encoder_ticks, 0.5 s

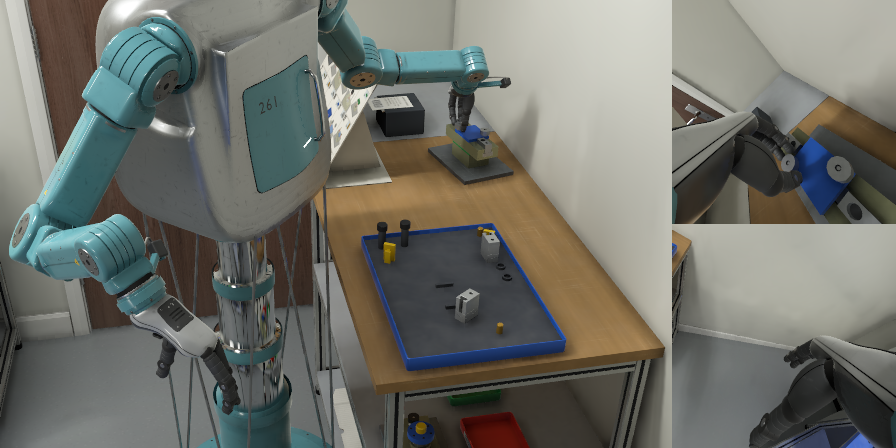R joints -22 29 46 124 53 -83 -15, 287 -482 1093, 0 0 -100, 100 0 0, 96, tips 15 -12 123, 21 106 124, 4 106 125. L joints -7 39 39 66 -1 -85 89, 145 741 957, 1 0 -100, 66 -75 0, 27, tips 16 -26 124, 24 -68 125, 6 -68 125. Torso joints 514. Base. Camera 910 -1150 1888, -44 73 -52, 86 51 -1
1794,2377,2570,3455,2649,1104,1878,96,15,-12,123,21,106,124,4,106,125,1963,2496,2492,2797,2035,1083,3064,27,16,-26,124,24,-68,125,6,-68,125,514,0,0,2048

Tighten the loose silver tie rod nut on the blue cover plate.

1796,2378,2569,3454,2648,1104,1879,96,15,-12,123,21,106,124,4,106,125,2128,2533,2465,2611,1963,999,3221,27,16,-25,124,24,-68,126,7,-68,126,514,0,0,2048
